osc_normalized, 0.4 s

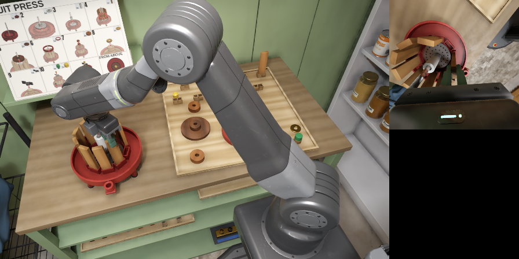R 431 436 179, 0 -1 -100, -82 -57 1, 11. Base. Camera -163 300 833, 64 -14 -75, -27 -96 -5

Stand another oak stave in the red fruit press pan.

[-0.001, 0.002, -0.065, 0.000, 0.000, 0.000, 1.00, 0.000, 0.000, 0.000]
